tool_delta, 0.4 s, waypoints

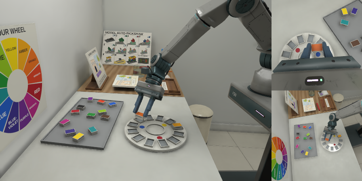R 34 370 692, -36 77 -53, -84 -2 54, 36. Base. Camera 463, 1 37 93, 100 -4 0

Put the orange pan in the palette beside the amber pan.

R457385476516500482495
